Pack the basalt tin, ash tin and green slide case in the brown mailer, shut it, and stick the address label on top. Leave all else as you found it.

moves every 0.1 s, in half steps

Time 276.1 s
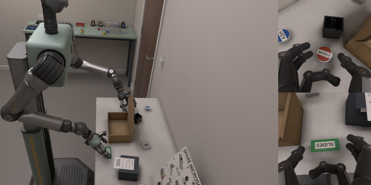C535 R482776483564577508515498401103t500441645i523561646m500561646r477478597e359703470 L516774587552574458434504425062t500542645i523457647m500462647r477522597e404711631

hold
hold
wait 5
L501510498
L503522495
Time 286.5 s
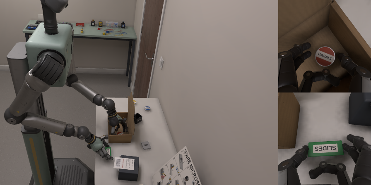C535 R485782482563577510517499401081t500452646i523561646m500550647r477478597e364707469 L503780524539590481450504414064t500541645i523458647m500459647r477522597e406722587

R490462500 L484464510500500498500
R482434500 L469442517496500493500
R477414505 L457426526491500488500
R481408525498496500500 L452420540490500482500
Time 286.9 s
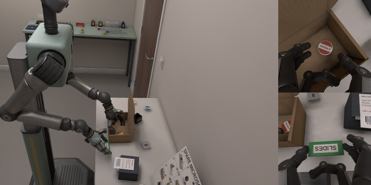C535 R482768483563577510517498401081t500452646i523561646m500551647r477478597e358702470 L496767528545586477450504414064t500541645i523458647m500459647r477522597e398722593

R492412547498490500500 L457424553490498482500e436490568
R503428567500486500500 L474444572492494485500
R508446580500482500500 L490464591496490491500
R513468591498476500500 L500478598497488495500
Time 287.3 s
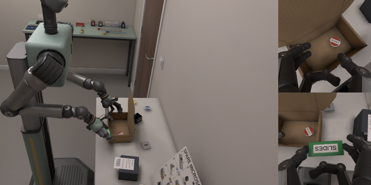C535 R482754499561577517529498404081t500452646i523561646m500551647r477478597e357701477 L491756545555580476455504411064t500541645i523458647m500459647r477522597e384719604

R513488598499472502500e536528504 L505484600499486494500e442486499
R513502598500470502500e548538476 L505488601499486496500e456488498
R512510596500470502500e549536491 L505488601499486496500
R513516598499470502500 L505488601499486496500
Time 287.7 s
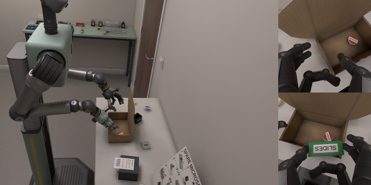C535 R485755520555578529549498413081t500452646i523561646m500551647r477478597e366708477 L492753567560578481464504407064t500541645i523458647m500459647r477522597e373717603

R512516594499470502500 L507490601499488496500
R509512574500476500500 L512490602499486496500
R506508550500484500500e532516495 L517492601500486498500
R500504525e522512487 L532494593501484496500
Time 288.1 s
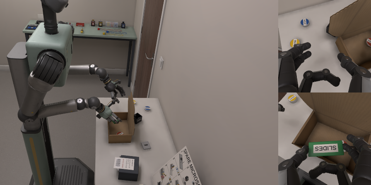C535 R487758535549579536562497422081t500452646i523561646m500551647r477478597e375713479 L496751590563576487474504403064t500541645i523458647m500459647r477522597e373716604

Re508504492 L550500583501484496500
R499498496502498500500 L568508564499484496500
L583512548499484496500
R500498498 L592518526499484496500e571512504
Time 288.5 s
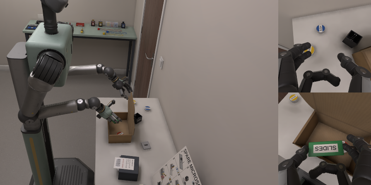C535 R487758535549579537563498422081t500452646i523561646m500551647r477478597e376713478 L512753604567574494487504401064t500541645i523458647m500459647r477522597e384719607

L594522509501486496500e575508505
L595526501501488496500e577504503
L592528497499490496500e578502498
L583536497500492498500e573498497
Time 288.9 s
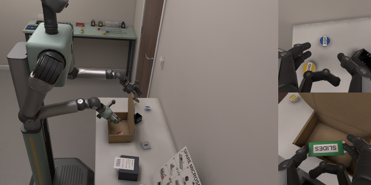C535 R487758535549579537563498422081t500452646i523561646m500551647r477478597e376713478 L531759605569573498494504400064t500541645i523458647m500459647r477522597e401720607

L575546495501492498500
L560556494
L548560495501498498500
L530548497
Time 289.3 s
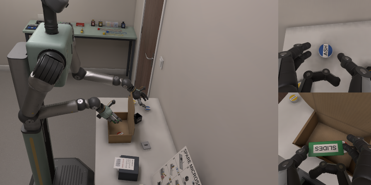C535 R487758535549579537563498422081t500452646i523561646m500551647r477478597e376713478 L545770605569572501498504400064t500541645i523458647m500459647r477522597e415719606

L516530496
L505514497500500500500
hold
hold
hold
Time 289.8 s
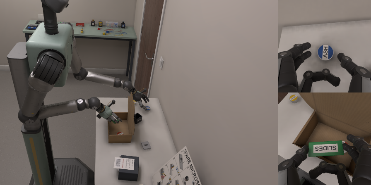C535 R487758535549579537563498422081t500452646i523561646m500551647r477478597e376713478 L547775604569572501498504400064t500541645i523458647m500459647r477522597e418718605

hold
hold
L499498496
hold
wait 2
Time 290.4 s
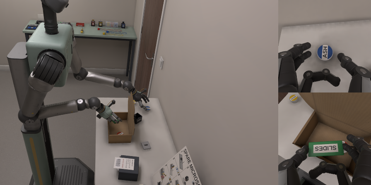C535 R487758535549579537563498422081t500452646i523561646m500551647r477478597e376713478 L548775604569572501498504400064t500541645i523458647m500459647r477522597e418718605

R505516505495500505500 L504508499
R515534513491500512500 L512518497
R525550521488502517500 L516524496
R531560526484502520500 L514524499
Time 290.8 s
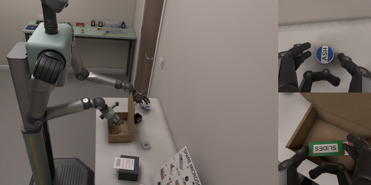C535 R490764538543584532562498422081t500452646i523561646m500551647r477478597e385717480 L550778604569572501498504400064t500541645i523458647m500459647r477522597e421718604

R528560524484500518500 L510520498
R523552519487500515500 L505512497
R518544514492500510500 L501504498
R513536511496500507500
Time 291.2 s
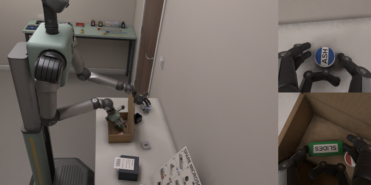C535 R497778543532592523562498422081t500452646i523561646m500551647r477478597e400720484 L552782604569572501498504400064t500541645i523458647m500459647r477522597e424717603

R508526508e521502510
R505518505e514502499
hold
hold
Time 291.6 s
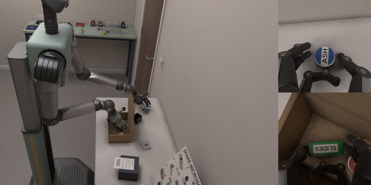C535 R498781544531592523562498422081t500452646i523561646m500551647r477478597e403720485 L552782604569572501498504400064t500541645i523458647m500459647r477522597e424717603

hold
hold
Rt500486499i500497500m500509500
Rt500482497m500511499
Rt500478496m500514498
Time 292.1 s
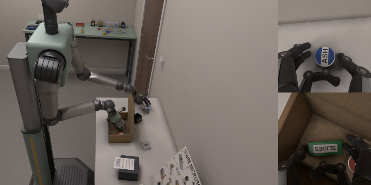C535 R498781544531592523562498422093t500445646i523559646m500555647r477478597e403720485 L552782604569572501498504400064t500541645i523458647m500459647r477522597e424717603

Rt500490498m500507499
Rt500502500m500499500
Rt500508501m500495501
Rt500509501
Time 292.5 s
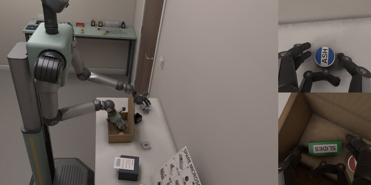C535 R498781544531592523562498422107t500436644i523558646m500561646r477478597e403720485 L552782604569572501498504400064t500541645i523458647m500459647r477522597e424717603

Rt500506501
hold
hold
Lt500491500m500511500
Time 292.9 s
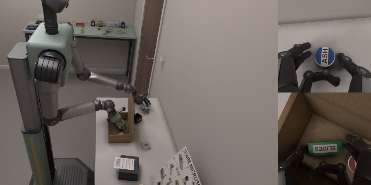C535 R498781544531592523562498422097t500444645i523558646m500558646r477478597e403720485 L552782604569572501498504400064t500541645i523458647m500459647r477522597e424717603

Lm500510501
Lm500510501
Lm500510500
Lm500510500
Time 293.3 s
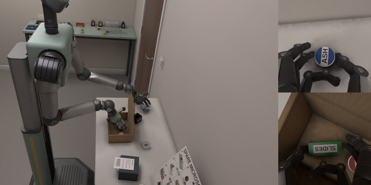C535 R498781544531592523562498422097t500444645i523558646m500558646r477478597e403720485 L552782604569572501498504400047t500534645i523458647m500470648r477522597e424717603

Lt500497500m500511499
Lt500495500
Lt500493500
Lt500490499
Lt500489498
Lt500487497
hold
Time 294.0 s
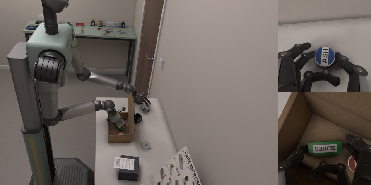C535 R498781544531592523562498422097t500444645i523558646m500558646r477478597e403720485 L552782604569572501498504400045t500533645i523458647m500470649r477522597e424717603

hold
Re515506476
Re529510450
R500500498e536508442
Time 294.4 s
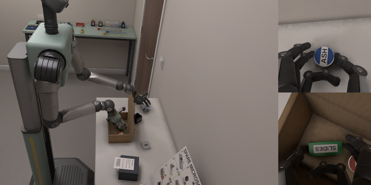C535 R498781544531592523562498422097t500444645i523558646m500558646r477478597e406721480 L552782604569572501498504400045t500531645i523458647m500468649r477522597e424717603

Re535504449
R498500499e534502453
Re535500457
R496498499e538498460
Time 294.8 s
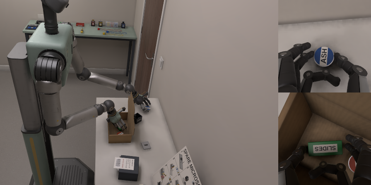C535 R498782544532592523562498422097t500444645i523558646m500558646r477478597e414722468 L552782604569572502498504400045t500531645i523458647m500468649r477522597e424717603

Re541496464
Re544494467
R498500499e546492469
R496498499e545490473 L498496499
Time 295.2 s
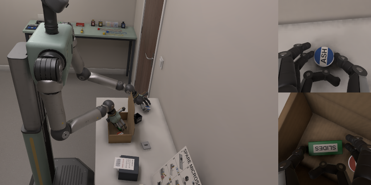C535 R498781544532592523562498422097t500444645i523558646m500558647r477478597e424720460 L552782604569572502498504400045t500531645i523458647m500468649r477522597e424717603

R492484494e522494480 L494482499
R487466489 L487462499
R475442479505498495500 L473434498e467506516
R463420472509498488500 L456416498500502498500
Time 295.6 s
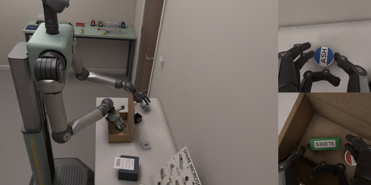C535 R496776542532592523562498422097t500444645i523558646m500558647r477478597e424720454 L550777604569572501498504400045t500531645i523458647m500468649r477522597e419718605

R464412459514498482500 L432424497500510498500
R472414451517494484500e465476420 L410444494500516498500
R492422440517488486500e448484446 L402460494500518498500
R511434434516482488500e445492474 L404466494499520496500
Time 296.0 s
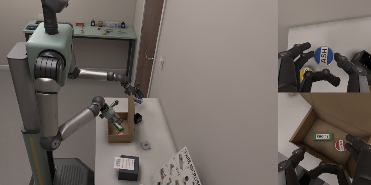C535 R491755531542583536566499425097t500444645i523558646m500558647r477478597e416715438 L531761603570571495489504401045t500531645i523458647m500468649r477522597e401720608

R523444425514478491500e477488471 L404470492499520496500
R530448417512474491500 L400470486497522497500
R535450412513472493500 L401472470498522499500
R537450411513472495500 L408476450500520498500e422480510
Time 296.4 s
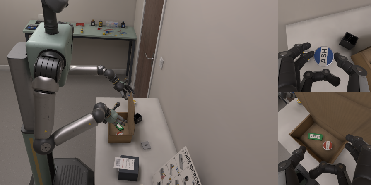C535 R497743515540575552579501438096t500444645i523558646m500558647r477478597e415709426 L510754599570569483474504404045t500531645i523458647m500468649r477522597e382717611

R545454411513472495500 L420484430499520496500e429482496
R552460416515470492500 L433492415497518497500e441488477
R561470420517470492500 L451500405498514499500e456496459
R571480426517472492500 L468506399500510498500e469500448
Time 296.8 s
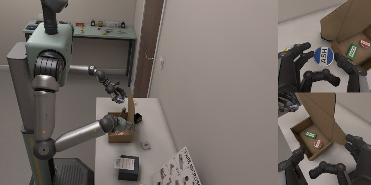C535 R508735496530567568590502457096t500444645i523558646m500558647r477478597e423699413 L496753581569568474462504408045t500531645i523458647m500468649r477522597e369714607

R578494439516472490500 L477510394500508498500
R578510455514472491500e582466491 L484512395500508498500
R556520483511480493500e569474498 L484512395500506498500
R523522509 L484512395500506498500
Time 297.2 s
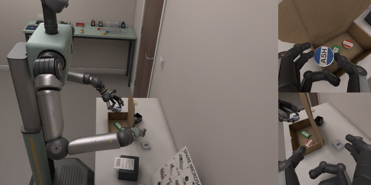C535 R524736486520558579597500475096t500444645i523558646m500558647r477478597e438692411 L492755558568567470456504410045t500531645i523458647m500468649r477522597e364715593

R499516521500498500500 L482510395498506499500
L480510398498506499500
L484510415500506498500
L490508439
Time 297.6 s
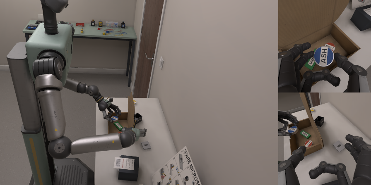C535 R524738489519558579597500476096t500444645i523558646m500558647r477478597e439693412 L489758536567566466452504412045t500531645i523458647m500468649r477522597e363714581

R499500502 L497504468500502500500
L498500490
hold
hold
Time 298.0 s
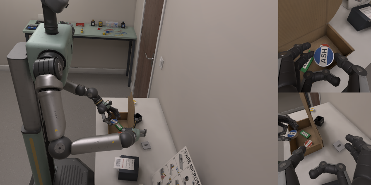C535 R524738489519558579597500476096t500444645i523558646m500558647r477478597e439693412 L489759531567566466452504413045t500531645i523458647m500468649r477522597e364714579

hold
L498498500
hold
hold
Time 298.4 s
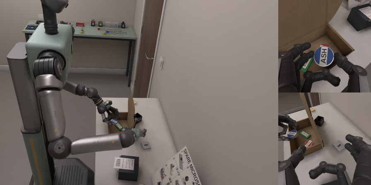C535 R524738489519558579597500476096t500444645i523558646m500558647r477478597e439693412 L489759531567566466452504413045t500531645i523458647m500468649r477522597e364714579

R497496503
hold
hold
Rt500505500i500498500m500499500r500503510 L511514495504500507500
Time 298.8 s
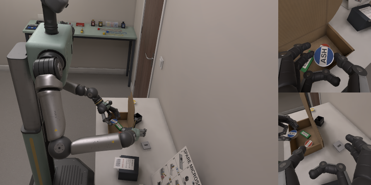C535 R524738489519558579597500476096t500444645i523558646m500558647r477478597e439693412 L489759531567566466452504413045t500531645i523458647m500468649r477522597e364714579

Rt500510500i500495500m500496500r500545548 L527534485510500516500
Rt500513500i500491500m500492500r500547548 L540548476514500524500e583524468
Rt500513500i500489500m500490500 L545554473515500527500e596524471
Rt500513500i500489500m500488500 L540550478511500522500e588516480
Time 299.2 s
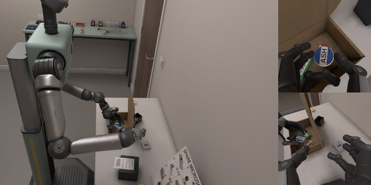C535 R524738489519558579597500476079t500455645i523550646m500551646r477518645e439693412 L497769527555579472451504413045t500531645i523458647m500468649r477522597e379718573

Rt500512500i500489500m500488500 L529542483508500515500e568510494
Rt500512500i500488500m500488500r500503500 L516532490e546508506
Rt500511500i500488500m500488500 L509520496e529506508
Rt500505500i500488500m500488500 L504510499500500500500
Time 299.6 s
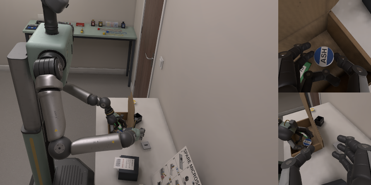C535 R524738489519558579597500476055t500466645i523539646m500539646r477525647e439693412 L502776524550583475451504413045t500531645i523458647m500468649r477522597e390720573

Ri500493501m500493500
Rt500507498i500498500m500498500r500497499
Rt500502500i500499500m500499500r500500501
Rt500502500i500497500m500496500r500501500
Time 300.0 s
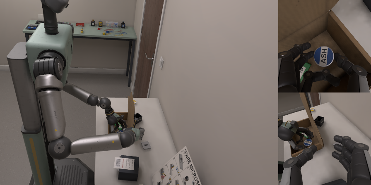C535 R524738489519558579597500476041t500472645i523531647m500531647r477525646e439693412 L502777524550583475451504413045t500531645i523458647m500468649r477522597e390720573

Rt500503500i500497500m500497500r500499500
Rt500511497i500493499m500494499r500494499 L499500504
R497498505t500499500i500498500m500498500r500501500
Ri500499500m500498500r500502500
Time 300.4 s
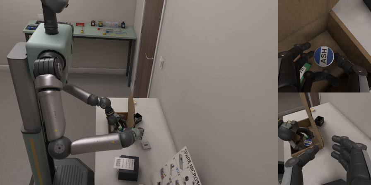C535 R524738489519558579597500476031t500478643i523526646m500526646r477523646e439694412 L502777524550583475451504413045t500531645i523458647m500468649r477522597e390720573

hold
Rt500497501
hold
Lt500511500i500502500m500491500
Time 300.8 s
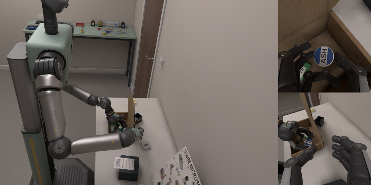C535 R524738489519558579597500476036t500472645i523526646m500526646r477526646e439694412 L502777524550583475451504413045t500531645i523458647m500468649r477522597e390720573

Lt500517500m500488500
Lt500520499m500487500
L499498502t500509500m500494499
Lt500498500m500502498
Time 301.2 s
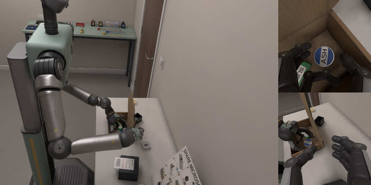C535 R524738489519558579597500476036t500472645i523526646m500526646r477526646e439694412 L502777524550583475451504413072t500546645i523460647m500456649r477522597e390720573

Lt500493501
Lt500494500
Lt500496500m500501499
hold
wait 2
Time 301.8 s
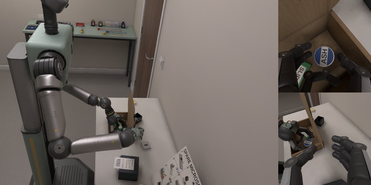C535 R524738489519558579597500476036t500472645i523526646m500526646r477526646e439694412 L502777524550583475451504413062t500540645i523460647m500460647r477522597e390720573

L487482507
L474464512499500496500
L458444522495500489500
L447432529490500484500
